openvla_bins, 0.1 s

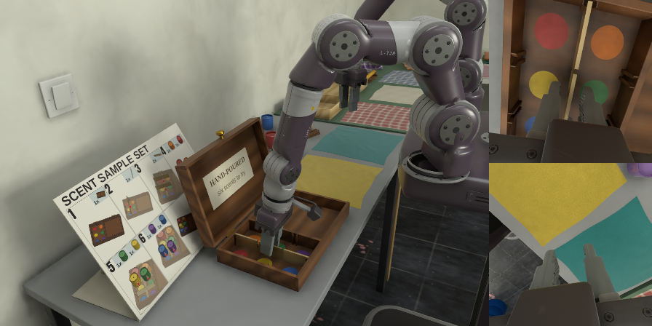R 333 -184 1293, 6 89 45, -51 -36 78, 33. L 61 198 968, -8 85 52, 52 -41 75, 26. Base. Camera 650, -6 -89 -45

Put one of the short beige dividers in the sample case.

128 128 128 128 128 128 90 128 120 123 128 130 128 84 128 128 128
